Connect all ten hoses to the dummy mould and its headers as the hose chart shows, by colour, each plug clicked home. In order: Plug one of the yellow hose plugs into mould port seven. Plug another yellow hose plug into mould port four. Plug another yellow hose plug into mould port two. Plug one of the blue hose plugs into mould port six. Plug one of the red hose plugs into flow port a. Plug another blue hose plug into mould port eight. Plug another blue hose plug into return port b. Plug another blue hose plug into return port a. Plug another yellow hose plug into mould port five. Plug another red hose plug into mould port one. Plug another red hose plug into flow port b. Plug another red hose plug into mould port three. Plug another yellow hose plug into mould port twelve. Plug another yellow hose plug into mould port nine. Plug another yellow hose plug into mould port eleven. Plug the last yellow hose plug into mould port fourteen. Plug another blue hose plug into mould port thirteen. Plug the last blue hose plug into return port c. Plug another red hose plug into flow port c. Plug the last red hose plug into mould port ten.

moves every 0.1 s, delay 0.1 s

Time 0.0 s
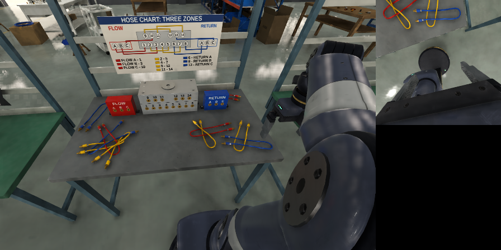C546 R576592328500600501600500508110e532527255 E495546

hold
B502503500
B509510500
B518519501
B526529502
B533537502
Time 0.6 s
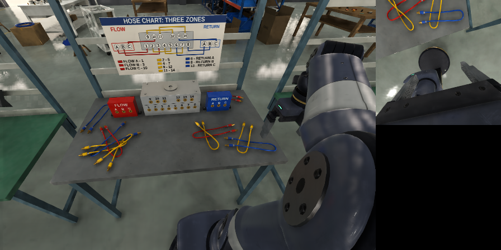C546 R576592328500600501600500508110e531527255 E495546

B538542502
B541545502
B542546502
B542546502
B539543502
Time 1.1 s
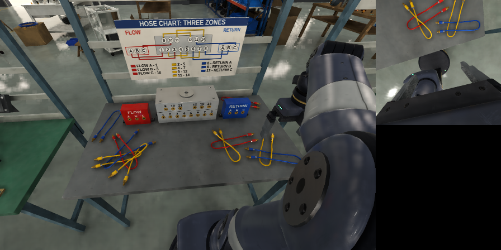C546 R576592328500600501600500508110e535527253 E495546

B534538502
B528531502
B520523501
B511513501
hold
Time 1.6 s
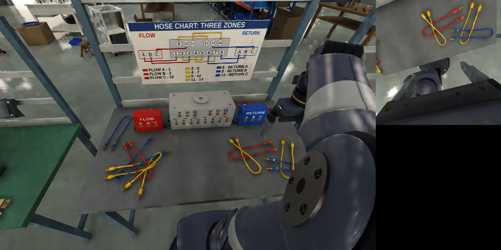C546 R576592328500600501600499508110e533527254 E495546

hold
hold
hold
hold
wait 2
R500503500e500503500
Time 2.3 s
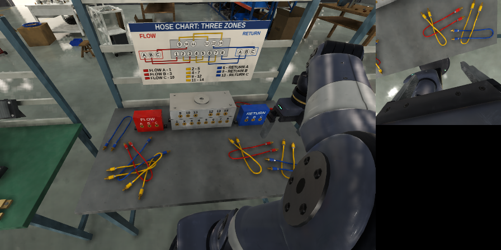C546 R576592328500600501600500508110e532527255 E495546

R500510500e500510500
R500517500e500517500
R501523500e500521500
R501527500e500522501
R500525500e500522500
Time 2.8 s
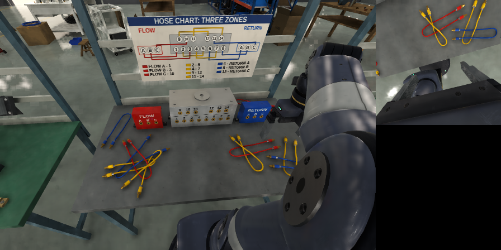C546 R576593328500600501600500508110e532527255 E495546

R500522500e500521500
R500520500e500520500
R500519500e500520500
R500518500e500520500
R500520500e500521500
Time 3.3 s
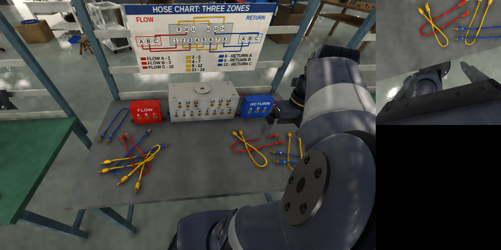C546 R576594328500600501600500508110e532527255 E495546

R501520500e500521500
R501519500e500521500
R500515500e500521500
R500508500e500514500
hold
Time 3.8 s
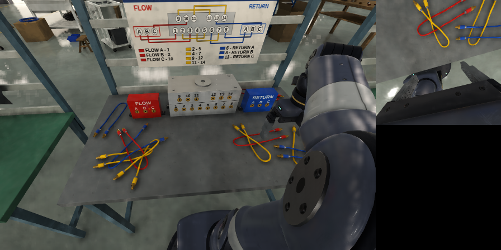C546 R576592328500600501600500508110e532527255 E495546

hold
hold
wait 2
E505497
E515491
E521488
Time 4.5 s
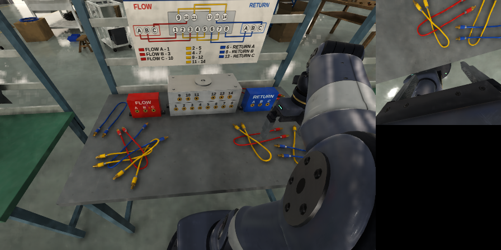C546 R577592327500600501600500507110e532527255 E496546

hold
hold
hold
hold
hold
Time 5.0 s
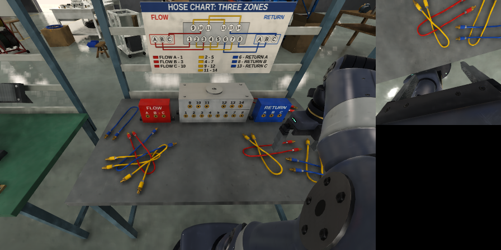C544 R583593322500600501600500500110e534528252 E500544

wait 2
R499507510503498500460
R498514522506495500460
R497522534508492501460
R496528544511490501460
R496532549513489502460
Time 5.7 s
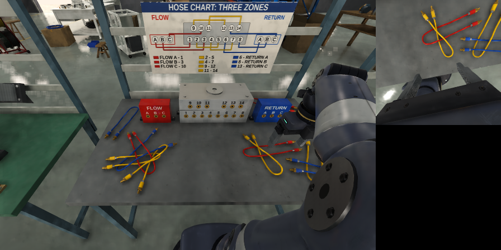C544 R582602335499599512599500511082e538528258 E500544

R495533550513488502460
R495532551513488503460
R494532551514489504468
R494530548513489504500
R494528545512489504500
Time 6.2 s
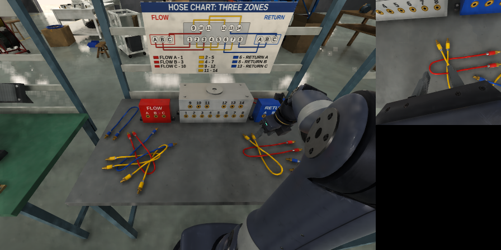C544 R579619362488594533595501532037e548529275 E500544

R495524540511491504500
R496520533509493503500
R497515525507494502500
R498511518506496502500
R499505509
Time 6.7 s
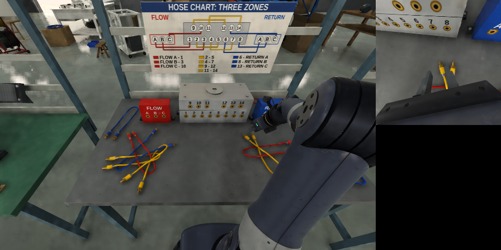C544 R577630378478587544590500544032e555534289 E500544

R500501502501499501500
hold
R500500499500500500500
hold
hold
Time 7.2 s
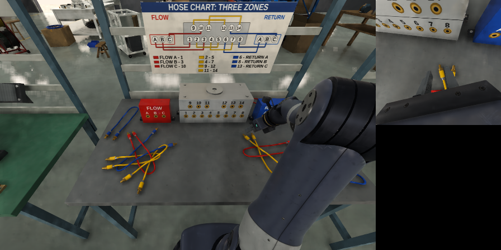C544 R577630379478587545590500544032e555534289 E500544

R500499500
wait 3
R501510499500500500496
R501521498499500500500
R501528499499500499500
R501529499
